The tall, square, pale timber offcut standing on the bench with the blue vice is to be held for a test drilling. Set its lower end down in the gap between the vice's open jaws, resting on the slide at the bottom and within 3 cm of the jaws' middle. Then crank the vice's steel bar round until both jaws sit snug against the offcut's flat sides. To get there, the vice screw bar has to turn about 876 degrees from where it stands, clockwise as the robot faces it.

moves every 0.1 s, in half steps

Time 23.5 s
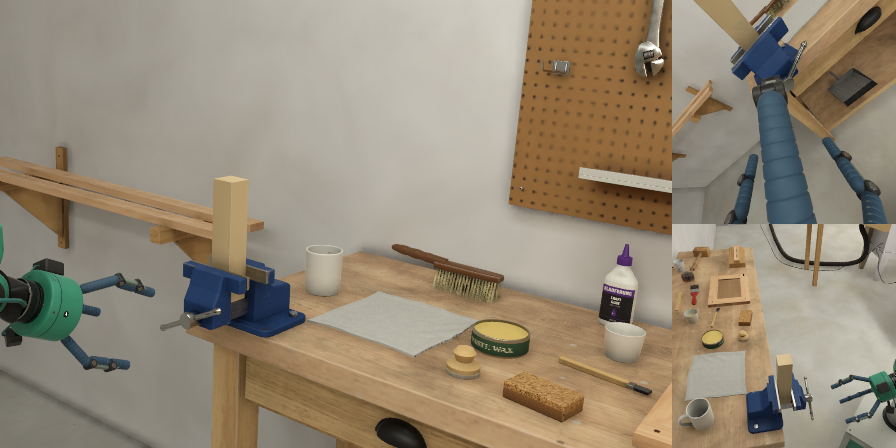C514 R420627562553542573581500441128e378469489

done
